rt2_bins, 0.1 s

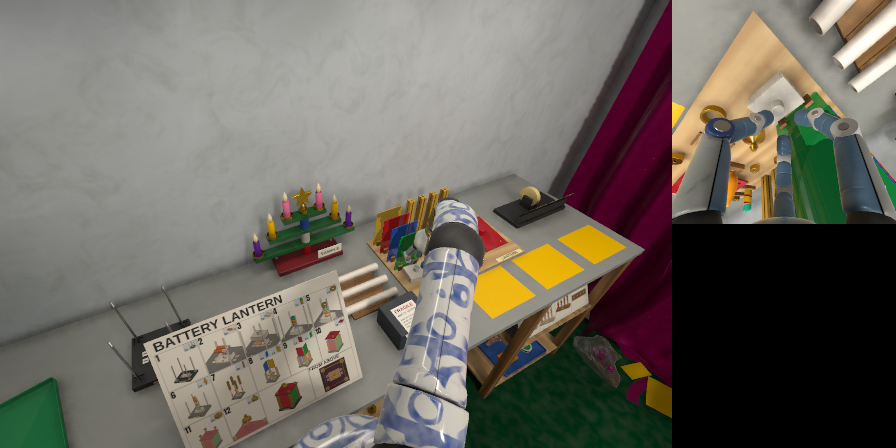R 556 -453 84, 26 0 -97, 94 25 25, 28, tips 0 -22 147, 20 11 146, -19 11 147. Base. Camera 16 113 858, 68 -34 -65, -45 -89 0

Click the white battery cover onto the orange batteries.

0 128 128 121 128 128 128 204 128 128 128 128 128 128 128 128 128 128 128 128
